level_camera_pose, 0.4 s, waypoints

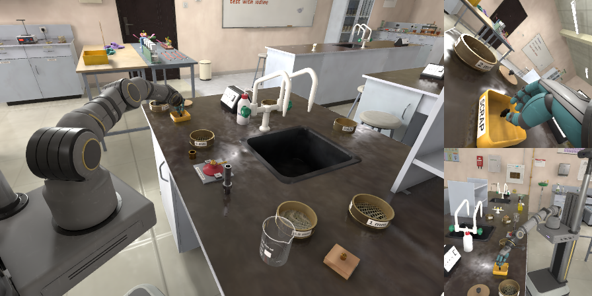R -202 461 1114, 6 94 33, 15 -34 93, 14, tips 13 26 104, 21 55 106, 5 51 105. Camera 503, 1 52 85, 100 -2 0
R449615529506594533515466593014t500500500i500500500m500500500

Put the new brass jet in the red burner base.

R454603522508595530524469592021t500496500i499502499m500506500
